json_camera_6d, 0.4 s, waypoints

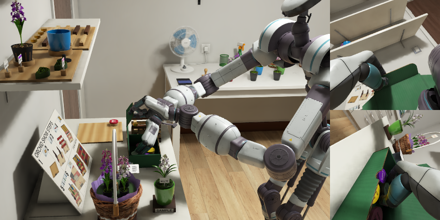R -132 211 1856, -58 73 35, -7 39 -92, 26, tips 22 26 153, 22 88 155, 9 56 79. L -144 19 1754, -84 41 35, 52 76 38, 0, tips 22 -52 152, 24 -70 155, 9 -54 82. Base. Camera 936, 1 -92 -39
{"right": {"position": [-0.132, 0.211, 1.856], "rotation": [0.808, 0.564, 0.171, -0.074, 0.386, -0.920], "gripper": 0.026, "thumb": [0.022, 0.026, 0.153], "index": [0.022, 0.088, 0.155], "middle": [0.009, 0.056, 0.079]}, "left": {"position": [-0.144, 0.019, 1.754], "rotation": [0.113, -0.501, 0.858, 0.525, 0.763, 0.377], "gripper": 0.000, "thumb": [0.022, -0.052, 0.152], "index": [0.024, -0.070, 0.155], "middle": [0.009, -0.054, 0.082]}, "base": [0.000, 0.000, 0.000]}

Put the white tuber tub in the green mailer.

{"right": {"position": [-0.133, 0.212, 1.857], "rotation": [0.810, 0.561, 0.172, -0.074, 0.389, -0.918], "gripper": 0.011, "thumb": [0.023, 0.044, 0.149], "index": [0.025, 0.070, 0.151], "middle": [0.009, 0.056, 0.079]}, "left": {"position": [-0.138, 0.055, 1.769], "rotation": [0.125, -0.466, 0.876, 0.366, 0.842, 0.396], "gripper": 0.000, "thumb": [0.023, -0.066, 0.147], "index": [0.028, -0.049, 0.147], "middle": [0.009, -0.055, 0.078]}, "base": [0.000, 0.000, 0.000]}
